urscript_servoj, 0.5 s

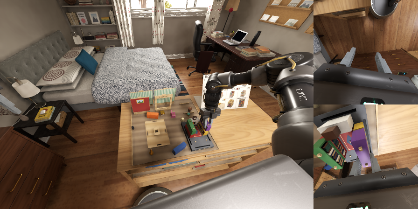R joints 99 50 -131 97 -68 17 -42, 410 -434 124, -34 3 -94, -9 -100 0, 25. L joints 152 45 -131 118 -79 39 -145, 420 360 462, 0 0 -100, -90 44 0, 59. Torso joints 910. Base. Head -15 47. Camera 128 -21 717, 66 -18 -73, -26 -96 0
servoj([1.7301, 0.8762, -2.2928, 1.6879, -1.1930, 0.2990, -0.7310]) # right
rq_move(197) # right
servoj([2.6492, 0.7874, -2.2866, 2.0563, -1.3782, 0.6770, -2.5261]) # left
rq_move(118) # left
set_torso([0.910])
set_base([0.000, 0.000, 0.0000])
set_head([-0.2661, 0.8122])

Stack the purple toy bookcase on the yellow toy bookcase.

servoj([1.7123, 0.8752, -2.2922, 1.6851, -1.1803, 0.2881, -0.7291]) # right
rq_move(255) # right
